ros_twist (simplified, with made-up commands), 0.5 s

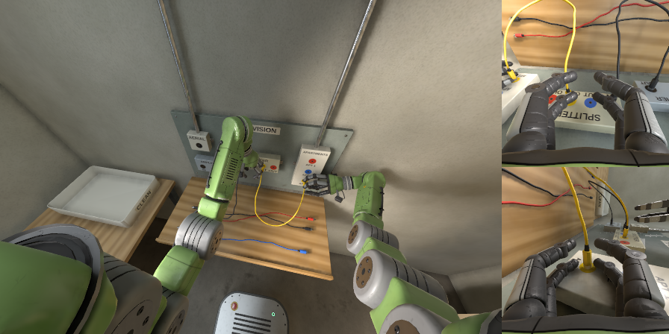R 600 -174 183, 2 93 -37, -3 37 93, 26, tips 18 -21 147, 18 21 146, -18 21 147, -18 -20 146. L 559 84 282, 19 -12 -97, 6 99 -11, 24, tips 18 20 147, 18 -20 146, -18 -20 147, -18 20 146. Base. Head 9 48. Camera 113 11 823, 66 11 -75, 16 -99 0

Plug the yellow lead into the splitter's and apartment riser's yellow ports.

right_twist: {linear: {x: -0.008, y: -0.017, z: 0.007}, angular: {x: -0.01, y: -0.04, z: -0.09}}
right_gripper: {position: 0.024}
right_thumb: {thumb_x: 0.000, thumb_y: 0.002, thumb_z: -0.001}
right_index: {index_x: 0.000, index_y: -0.007, index_z: 0.000}
right_middle: {middle_x: 0.000, middle_y: -0.002, middle_z: 0.000}
right_ring: {ring_x: 0.000, ring_y: 0.001, ring_z: 0.002}
left_twist: {linear: {x: -0.046, y: 0.246, z: -0.028}, angular: {x: 0.05, y: -0.04, z: 1.08}}
left_gripper: {position: 0.024}
left_thumb: {thumb_x: 0.000, thumb_y: 0.000, thumb_z: 0.000}
left_index: {index_x: 0.000, index_y: 0.000, index_z: 0.000}
left_middle: {middle_x: 0.000, middle_y: 0.000, middle_z: 0.000}
left_ring: {ring_x: 0.000, ring_y: 0.000, ring_z: 0.000}
cmd_vel: {linear: {x: 0.000, y: 0.000}, angular: {z: 0.000}}
head: {pan: 0.00, tilt: 0.00}
